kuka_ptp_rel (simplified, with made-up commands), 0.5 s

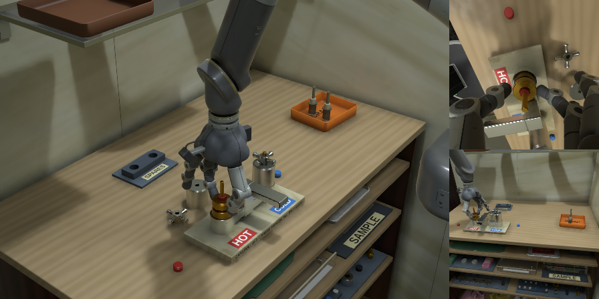R joints -17 53 -13 104 18 29 -4, 582 58 100, 0 0 -100, 95 -30 0, 43, tips 0 -35 176, 30 94 176, 0 32 178, -30 96 176. Torso joints 909. Camera -88 923 860, 53 -68 -51, -79 -61 0

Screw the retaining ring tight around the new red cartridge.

PTP_REL {A1 10.32, A2 -0.86, A3 12.39, A4 -0.06, A5 -22.82, A6 -2.04, A7 -38.73}
GRIP(45.5)
SET_index({index_x 0.0, index_y 27.2, index_z -16.6})
SET_middle({middle_x 0.0, middle_y 1.1, middle_z 0.0})
SET_ring({ring_x 0.0, ring_y 25.8, ring_z -16.5})
